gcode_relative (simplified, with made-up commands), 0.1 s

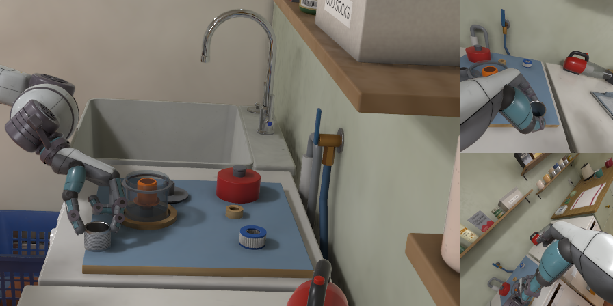R 482 -461 1226, 75 58 -32, 60 -80 -4, 119, tips 21 -14 152, 30 130 154, 6 130 155. L 782 -347 915, 18 -66 -72, -96 -27 1, 28, tips 21 -23 153, 22 -89 155, 9 -54 90. Camera 1003 -1691 1561, 2 94 -34, 100 1 7

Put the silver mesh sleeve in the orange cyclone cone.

T2 G91 G1 X0.1 Y0.0 Z8.9 A0.0 B0.0 C0.0 S12.4
T2 M100 (thumb) 0.2 -2.5 -1.3
T2 M100 (index) 0.4 1.0 0.0
T2 M100 (middle) 0.1 -0.9 -2.5
